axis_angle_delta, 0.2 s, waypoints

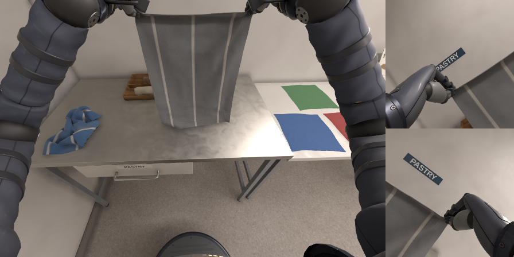R 655 -196 1343, 74 9 -66, 66 8 75, 0, tips 13 42 124, 21 50 126, 2 47 126, -12 47 122, -27 49 109. L 658 124 1341, 74 -11 -66, -66 10 -75, 0, tips 13 -39 124, 21 -49 125, 5 -49 126, -12 -47 122, -28 -49 109. Base. Head -3 49. Camera 129 -4 1438, 66 -3 -75, -5 -100 0

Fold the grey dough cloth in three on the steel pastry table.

right position: 1.3 0.0 3.6; rotation: -0.26 0.96 0.00 1.6; thumb: 0.6 3.0 -1.5; index: -0.2 -1.9 -0.9; middle: 0.3 -0.9 -0.5; ring: 0.0 0.0 0.0; little: 0.0 0.0 0.0
left position: 1.4 0.0 3.6; rotation: 0.05 1.00 0.00 2.0; thumb: 0.5 -3.0 -1.4; index: -0.2 1.8 -0.8; middle: 0.0 0.9 -0.5; little: 0.0 0.0 0.0
base: 0.0 0.0 0.0
